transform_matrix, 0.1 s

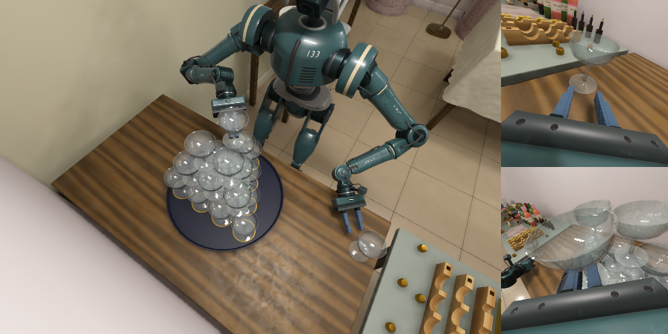R 492 -18 289, 65 66 -37, 72 -70 1, 9. L 440 487 41, 66 66 -36, 71 -70 0, 38. Base. Camera 903 290 937, -45 -26 -86, -55 84 3
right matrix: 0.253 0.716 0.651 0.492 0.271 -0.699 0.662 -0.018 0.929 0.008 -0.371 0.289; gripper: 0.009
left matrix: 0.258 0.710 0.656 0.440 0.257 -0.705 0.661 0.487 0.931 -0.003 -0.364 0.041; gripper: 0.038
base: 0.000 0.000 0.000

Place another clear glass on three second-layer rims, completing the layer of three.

right matrix: 0.248 0.718 0.651 0.496 0.266 -0.696 0.667 -0.014 0.931 0.008 -0.364 0.285; gripper: 0.006
left matrix: 0.259 0.710 0.654 0.443 0.257 -0.704 0.662 0.492 0.931 -0.003 -0.365 0.039
